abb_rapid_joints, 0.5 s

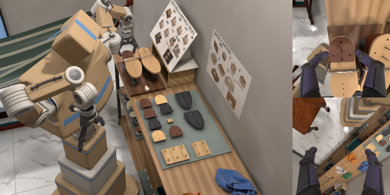R joints 159 29 -115 115 -77 57 79, 278 -229 500, 0 1 -100, 0 100 1, 126, tips 0 -74 146, 0 74 147. L joints 80 140 -118 86 -55 10 -94, -133 658 144, 0 1 -100, 66 75 1, 71, tips 0 45 146, 0 -42 146. Torso joints 595. Base. Camera 897 -883 1619, -35 61 -72, 86 51 1
T_ROB_R: MoveAbsJ [158.7,29.3,-115.2,114.9,-77.1,57.5,78.9], vmax, fine, tool0;
T_ROB_R: g_MoveTo 126.1;
T_ROB_R: Set_thumb [0.0,-74.4,146.1];
T_ROB_R: Set_index [0.0,73.7,146.7];
T_ROB_L: MoveAbsJ [79.7,140.1,-117.8,86.3,-55.2,9.7,-93.9], vmax, fine, tool0;
T_ROB_L: g_MoveTo 71.1;
T_ROB_L: Set_thumb [0.0,45.4,146.2];
T_ROB_L: Set_index [0.0,-42.2,146.1];
Set_torso [595.0];
Set_base [0.0,0.0,0.0];

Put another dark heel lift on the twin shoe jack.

T_ROB_R: MoveAbsJ [159.4,30.0,-116.4,115.1,-78.4,57.4,76.8], vmax, fine, tool0;
T_ROB_R: Set_index [0.0,73.6,146.8];
T_ROB_L: MoveAbsJ [74.1,141.7,-107.4,103.4,-60.0,5.6,-79.9], vmax, fine, tool0;
T_ROB_L: g_MoveTo 75.8;
T_ROB_L: Set_thumb [0.0,45.9,146.2];
T_ROB_L: Set_index [0.0,-45.6,146.1];
